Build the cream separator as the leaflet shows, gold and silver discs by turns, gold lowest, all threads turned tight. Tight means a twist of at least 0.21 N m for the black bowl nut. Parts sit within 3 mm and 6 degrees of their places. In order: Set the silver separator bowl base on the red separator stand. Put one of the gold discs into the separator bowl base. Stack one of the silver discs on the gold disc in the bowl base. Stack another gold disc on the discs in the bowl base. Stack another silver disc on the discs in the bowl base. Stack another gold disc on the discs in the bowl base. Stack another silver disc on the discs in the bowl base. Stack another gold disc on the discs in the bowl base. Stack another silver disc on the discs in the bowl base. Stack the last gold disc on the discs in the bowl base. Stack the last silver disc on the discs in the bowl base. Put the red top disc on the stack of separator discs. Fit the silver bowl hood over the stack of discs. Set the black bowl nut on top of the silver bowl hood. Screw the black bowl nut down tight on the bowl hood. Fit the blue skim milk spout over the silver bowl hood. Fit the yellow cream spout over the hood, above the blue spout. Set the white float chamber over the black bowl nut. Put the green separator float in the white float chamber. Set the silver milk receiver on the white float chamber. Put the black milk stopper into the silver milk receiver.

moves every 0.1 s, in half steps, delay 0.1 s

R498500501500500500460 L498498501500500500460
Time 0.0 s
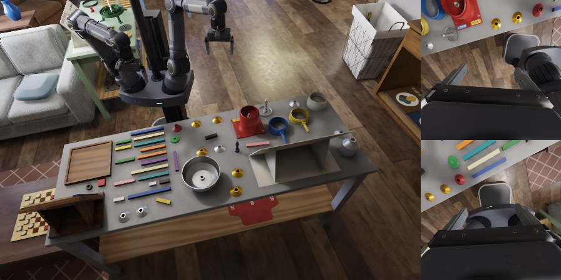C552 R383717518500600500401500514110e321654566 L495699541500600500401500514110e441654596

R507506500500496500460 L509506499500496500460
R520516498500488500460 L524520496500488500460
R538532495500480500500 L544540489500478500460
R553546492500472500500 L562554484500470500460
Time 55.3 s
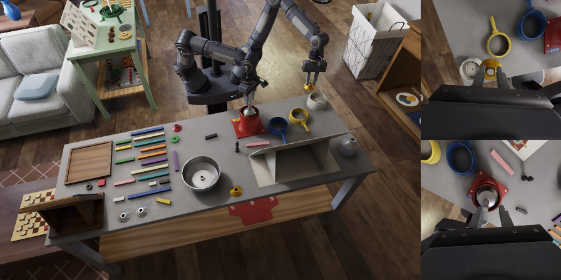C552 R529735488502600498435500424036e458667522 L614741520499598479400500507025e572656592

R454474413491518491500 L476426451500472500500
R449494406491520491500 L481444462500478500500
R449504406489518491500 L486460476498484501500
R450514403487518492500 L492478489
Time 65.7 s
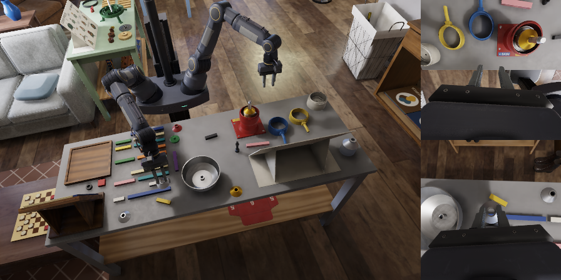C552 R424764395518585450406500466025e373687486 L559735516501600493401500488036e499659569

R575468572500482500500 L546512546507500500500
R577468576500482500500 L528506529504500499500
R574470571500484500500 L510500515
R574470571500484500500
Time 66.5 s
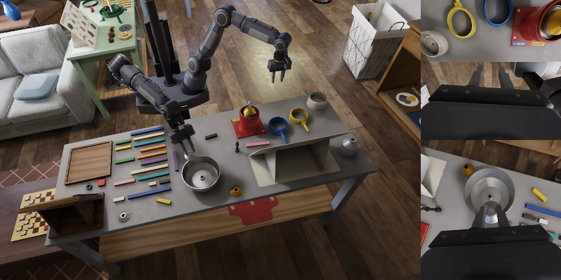C552 R458751425530585456417500443025e382676497 L571738527500600500401500488036e504661565

R575468572499484498500
R575468572499482498500
R576468574500482500500
R578470573500482500500
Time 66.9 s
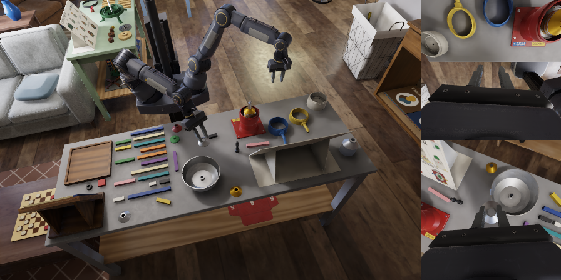C552 R474745440535585460425500434025e388674502 L571738527500600500401500488036e504661565

R576470574500482500500
R575468572500484500500e539508514
R574468571500484500500
R574468571499484498500
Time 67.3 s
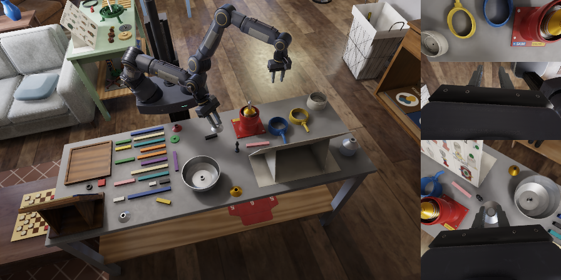C552 R491739455540585465434500425025e397674506 L571738527500600500401500488036e504661565

R577468576499482498500
R574470575500482500500
R574468575502482499500
R575470572500484497500
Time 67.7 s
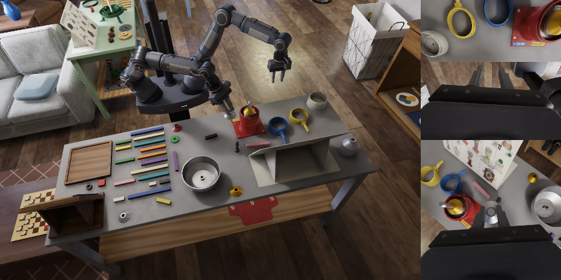C552 R508732470544585470444500417025e407677511 L571738527500600500401500488036e504661565

R576470574499482498500
R572478572500484500500
R570490568500484500500
R556506556499486498500
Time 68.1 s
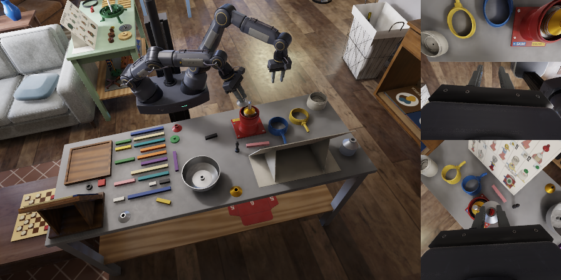C552 R524727485547585476455500411025e420684517 L571738527500600500401500488036e504661565

R530524533
R509524513
R500512503
hold
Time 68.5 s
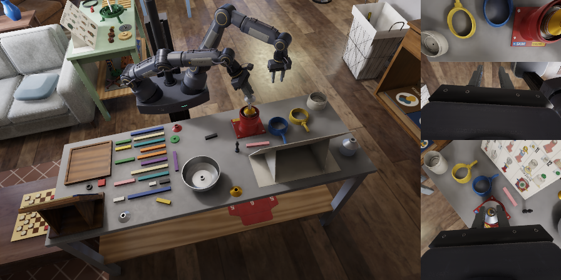C552 R533731493549585479460500408025e427689522 L571738527500600500401500488036e504661565

hold
R497498502
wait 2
R494498502
hold
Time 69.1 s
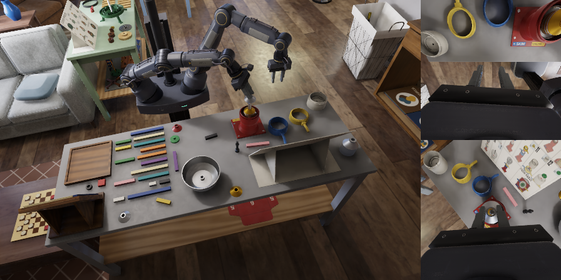C552 R533731493549585479460500408025e427689522 L571738527500600500401500488036e504661565

hold
hold
R497516502496498501500
R497532502493498500500
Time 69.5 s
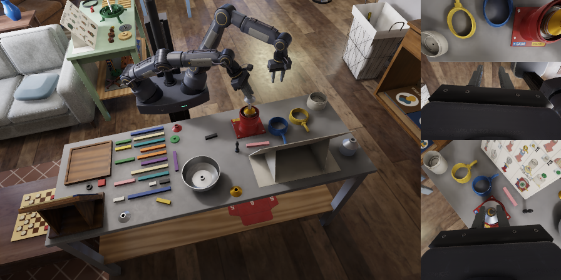C552 R532731493549584479460500408025e427689521 L571738527500600500401500488036e504661565

R497534502
R497532502
R497532502
R498534501
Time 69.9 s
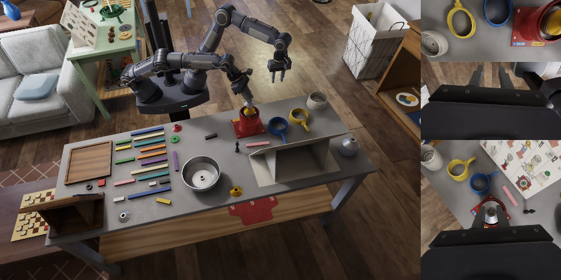C552 R532739493549584477461497408025e426688521 L571738527500600500401500488036e504661565

R497542502
R497546502
R497538502
R497526502
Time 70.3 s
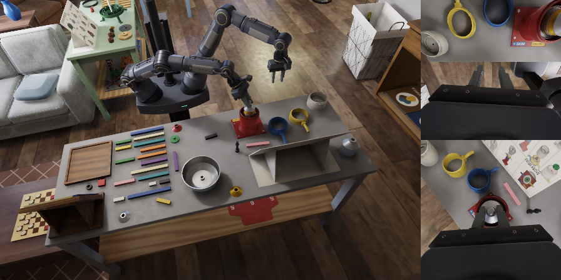C552 R532748493549584477461497408025e426690519 L571738527500600500401500488036e504661565

R497512502
hold
R497500502
hold
R497500502500500500511
hold
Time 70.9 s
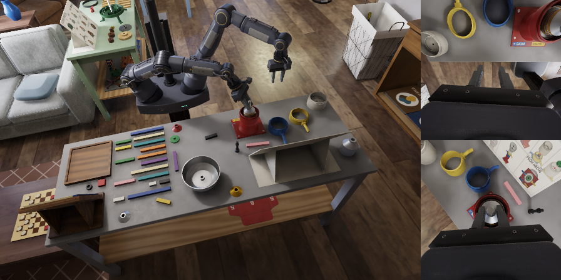C552 R532750493549584477461497408025e426690519 L571738527500600500401500488036e504661565

hold
hold
hold
hold
R498494501
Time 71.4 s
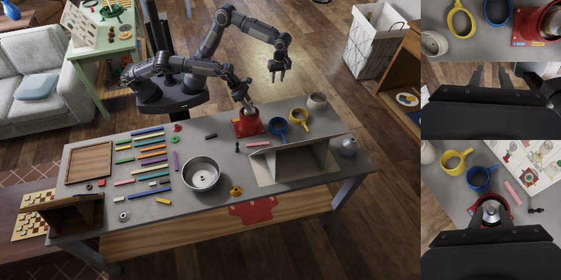C552 R532751493549584477461497408036e426690519 L571738527500600500401500488036e504661565

R498476501
R494456502
R481430497501500502500e486484498
R463418492502500503500e475474493
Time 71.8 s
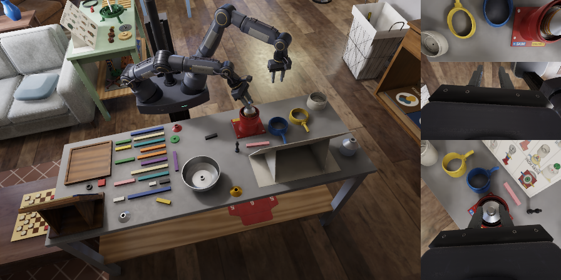C552 R532746493549584477461497408036e426689519 L571738527500600500401500488036e504661565

R438420485502500506500e456458486
R417434482504500509500
R401448477505502511500
R396464477505500511500
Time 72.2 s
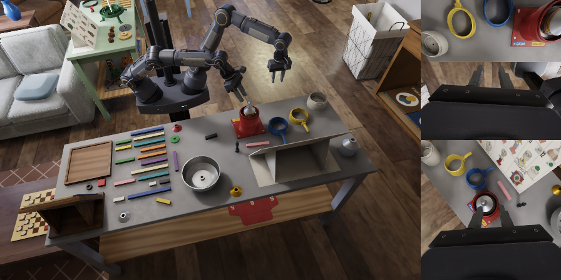C552 R520730490546586478461497408036e416680517 L571738527500600500401500488036e504661565

R394472477505500511500
R391482476506500513500
R390492475506500513500
R391502473506500513500
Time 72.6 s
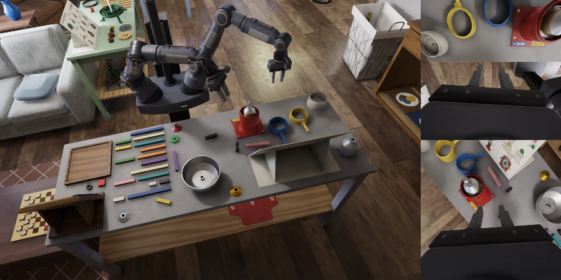C552 R498725485538590482461498408036e399670513 L571738527500600500401500488036e504661565

R392514475506500513500
R394524477506500513500
R394532477504500512500
R395534476504500512500
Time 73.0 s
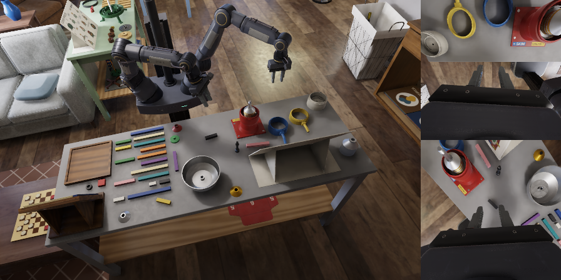C552 R476727479530594486461499408036e383665511 L571738527500600500401500488036e504661565

R398536476505502511500e440496491
R398538476506502513500
R395538476506500513500
R396536477505500511500
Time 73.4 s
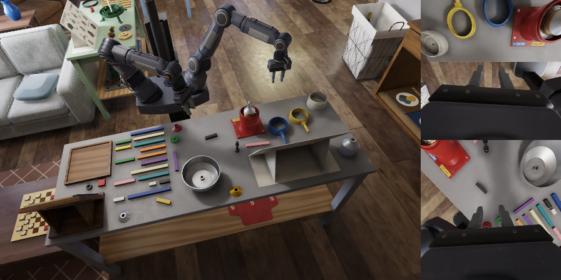C552 R454735474523597489461499408036e370664510 L571738527500600500401500488036e504662565

R396536477505500511500
R395538476505500511500
R395538476506500513500
R398538476505500511500
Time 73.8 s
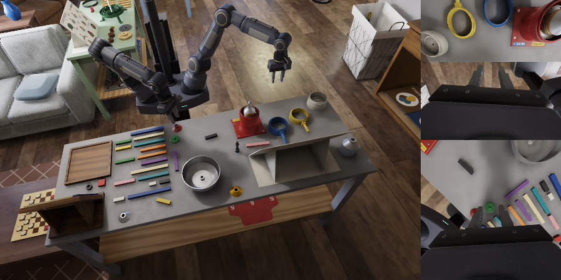C552 R432744469515599493461499408036e359663511 L571738527500600500401500488036e504662565

R396538477505500511500
R396536477504500512500
R401534477504500512500
R406532478505500511500
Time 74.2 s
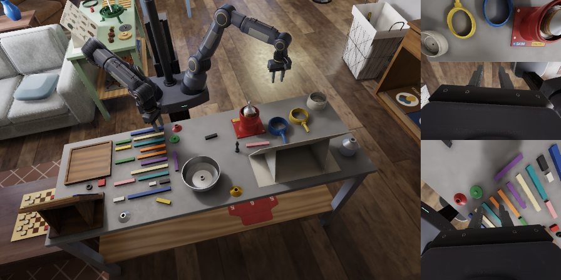C552 R411752464507600497461500408036e351663512 L570738527500600500401500488036e504662565

R425526484504500509500
R450518491502500506500
R475508496
R492502499
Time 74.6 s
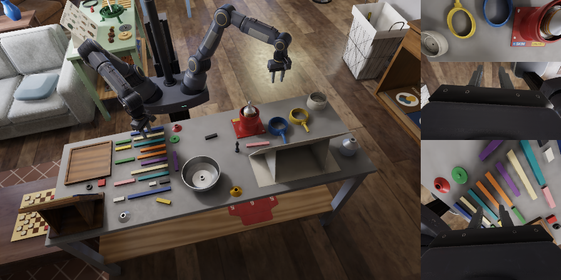C552 R395758460500600500461500408036e347664512 L570738527500600500401500488036e504662565

hold
hold
hold
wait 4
B499501498
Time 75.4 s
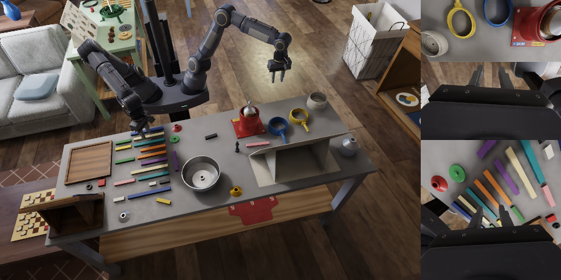C552 R394758460500600500461500408036e347664512 L570738527500600500401500488036e504662565

B498503492
B495506483
B492509473
B489512463
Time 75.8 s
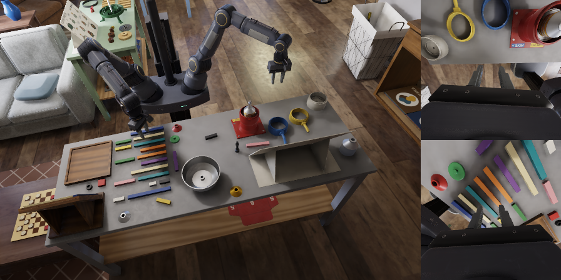C552 R392758462500600500458500409036e346664514 L570738523500600500400500491036e505662564

R500498503 B487515455
B485517448
B483520441
B481522435
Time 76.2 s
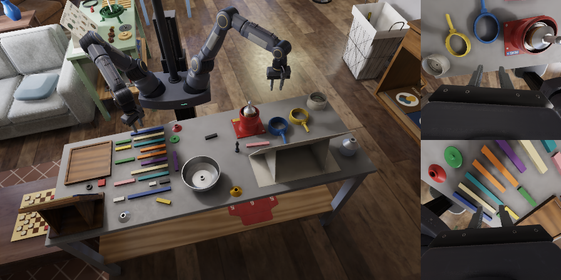C552 R381758473500600500446500416036e344664530 L566738508500600500400500505036e507662559

B480524429
B478526423
B478528421
B477528419
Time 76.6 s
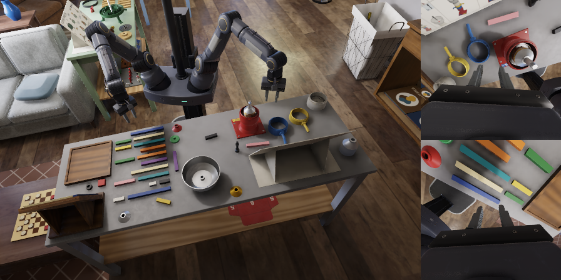C552 R368758492500600500429500429036e343664555 L556738487500600500404500527036e509662549

B477528418
B477529416
B477529418
B477529417
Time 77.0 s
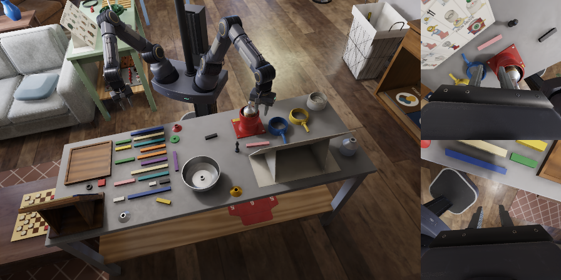C552 R358758516500600500414500449036e350664583 L540738466500600500413500549036e509662538

B478527421
B479526424
B480523431
B482521436
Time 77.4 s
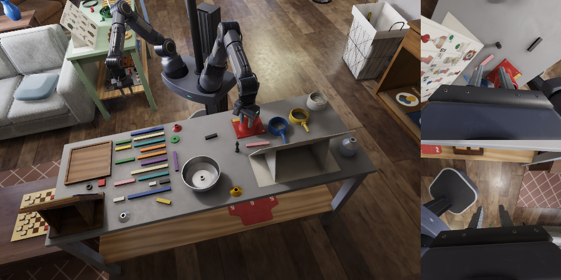C552 R355758541500600500405500470036e362664608 L520738450500600500426500568036e507662527

B484519444
B486517450
B488514457
B490511466
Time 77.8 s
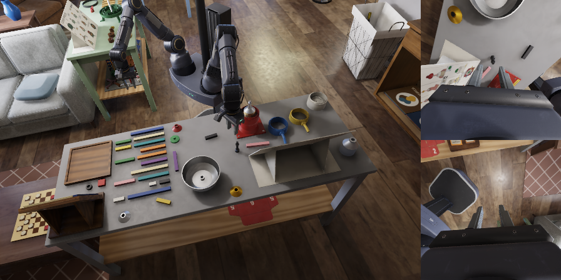C552 R356758558500600500401500485036e374664624 L504738442500600500438500579036e503662519

B493508477
B495505486
B498502494
hold
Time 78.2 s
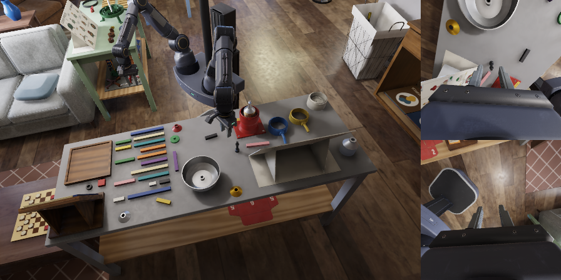C552 R357758564500600500400500492036e381664631 L498738440500600500443500582036e502662516

hold
hold
hold
L502504496498494501500
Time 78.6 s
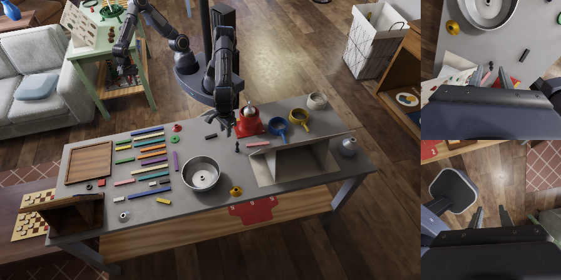C552 R357758565500600500400500492036e381664631 L498738440500600500443500582036e502662516

L502510486497484500500
L506518474497474500500
L507524468496468501500
L509528464494466502500
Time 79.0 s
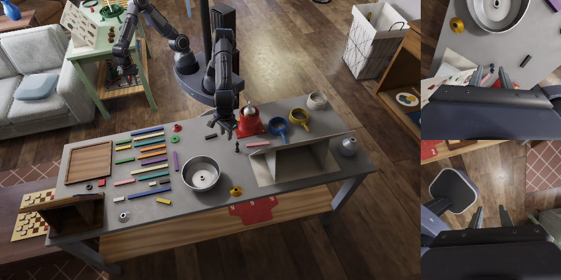C552 R357758565500600500400500492036e381664631 L499741436500600498433501574036e501663514

L508528463494464502500
L508530463494462502500
L510530462493462500500
L509528464493462500500
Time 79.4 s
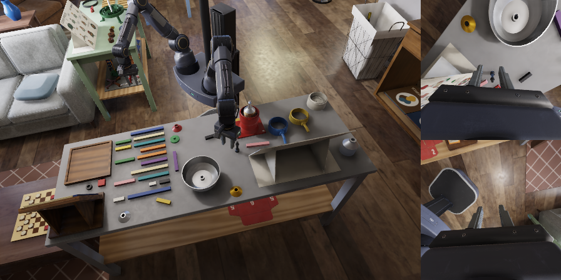C552 R357758565500600500400500492036e381664631 L500748427500600494415503553036e498667507

L508528463494462502500
L508528463494462502500
L510528462494462499500
L511528463494464499500
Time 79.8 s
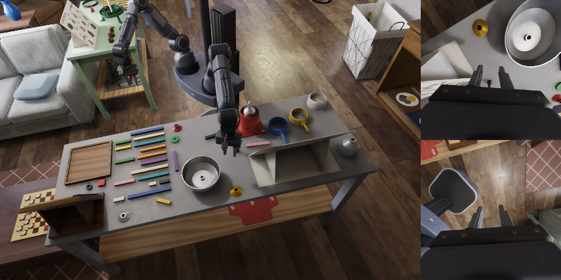C552 R357758564500600500400500492036e381664631 L502754419501600490404504528036e496672500

L510530462494462502500
L510528462494462502500
L508528463493462500500
L509528464493464500500
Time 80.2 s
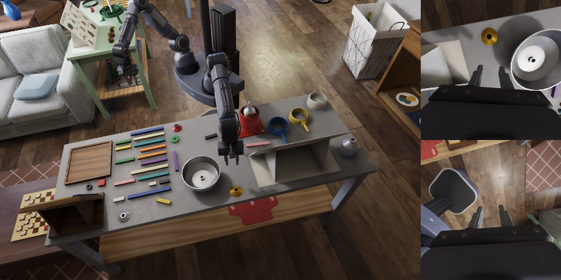C552 R357758565500600500400500492036e381664631 L504761410504599488400504500036e493680493

L509528464494464502500
L511528463494464502500
L508530463493462500500
L509532464493462500500
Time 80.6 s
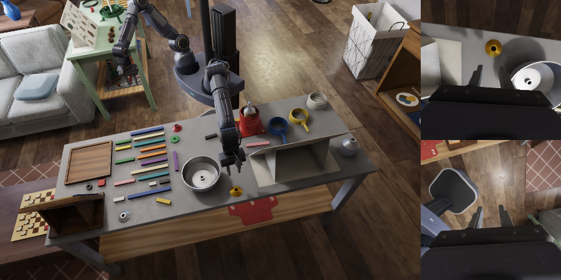C552 R357758564500600500400500492036e381664631 L506767402507599485404503473036e491688487

L508536463494462502500
L509538464494464502500
L510540469494468499500
L507540478496476501500
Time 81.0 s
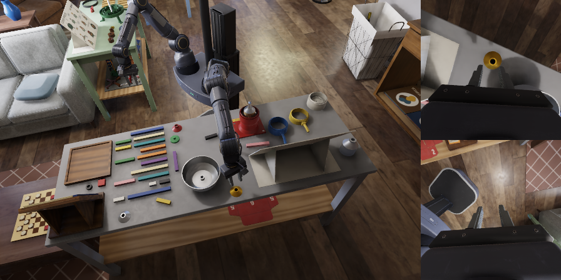C552 R357758564500600500400500492036e381664631 L508776394511598484415501447036e490700480

L504534488498486501500
L502520496
hold
hold
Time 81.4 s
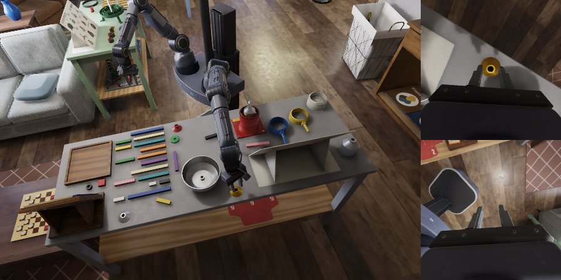C552 R357758564500600500400500492036e381664631 L508782391512598484420500440036e491709477

hold
hold
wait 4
L500510503
L500524503
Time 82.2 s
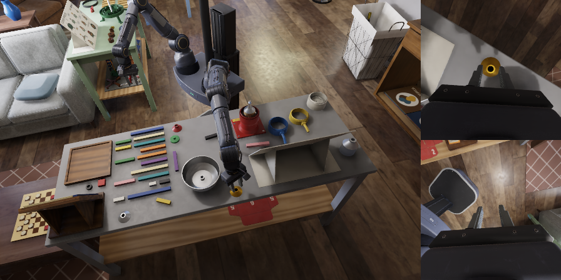C552 R357758565500600500400500492036e381664631 L508782391512598484420500440036e491709477

L501530504
L501526502497500500500
L501516502
L500504503
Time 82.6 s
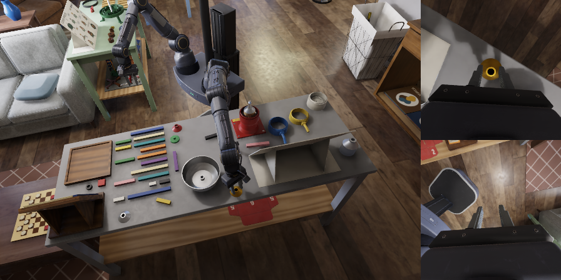C552 R357758564500600500400500492036e381664631 L509788391513598483420500440036e490711476

hold
L500496503500500500464
hold
hold
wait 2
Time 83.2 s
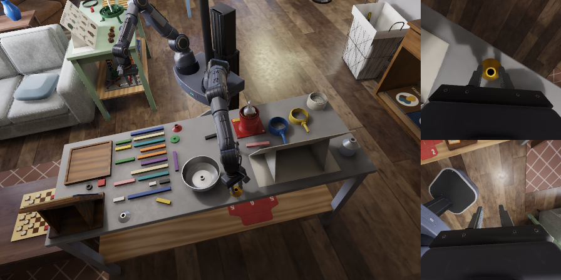C552 R357758565500600500400500492036e381664631 L508789391513598483420500440036e490711476

hold
L500496503
L500478503
L499454506500502500500
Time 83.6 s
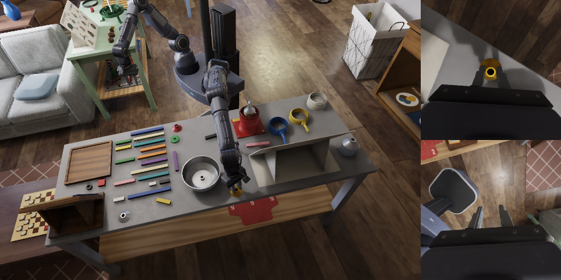C552 R357758565500600500400500492036e381664631 L508788391513598483420500440026e490711476

L490424514500506500500
L480406524500514500500
L464404540500524500500
L454416554500530500500
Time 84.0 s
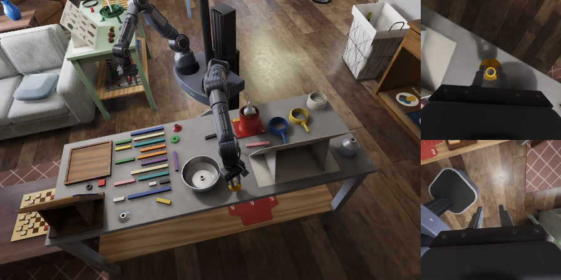C552 R357758564500600500400500492036e381664631 L506774393512598482417500444026e489701480

L446422562500536500500
L443434564500536500500
L441440566500538500500
L441442566502538499500
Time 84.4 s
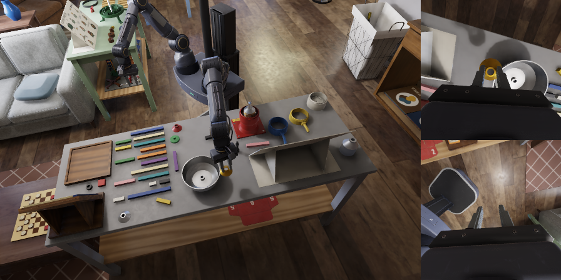C552 R357758565500600500400500492036e381664631 L496759405507598479406500466026e487680493

L441442566502538499500
L439442567501540502500
L442442567501540502500
L444442566502538499500
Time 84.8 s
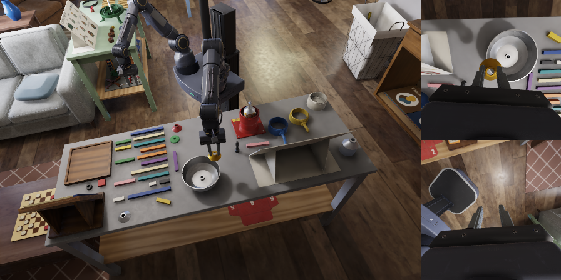C552 R357758565500600500400500492036e381664631 L483747419501598478400500495026e489667507

L441442566502538499500
L441442566500538500500
L444444566500538500500
L447448564500536500500
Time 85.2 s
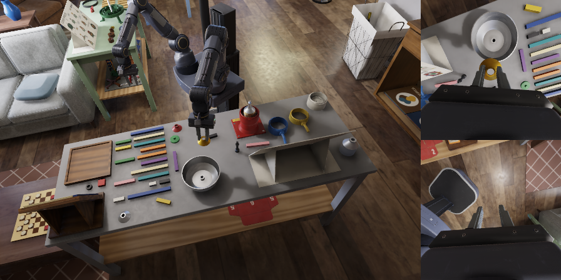C552 R357758565500600500400500492036e381664631 L471735432496598479403500523026e494660518

L458460549500528500500
L471472532501518502500
L487486516503508500500
L496494508500504500500
